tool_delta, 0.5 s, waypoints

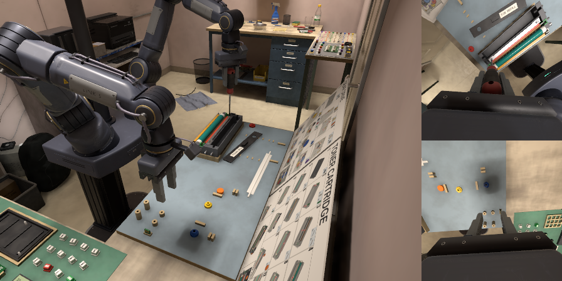R -117 469 495, 0 100 0, -41 0 -91, 40. L 67 412 1033, 0 100 -1, -94 0 -35, 33. Base. Camera 636, -1 55 83, 100 2 0

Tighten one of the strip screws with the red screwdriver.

R500500500 L500500500500500362467
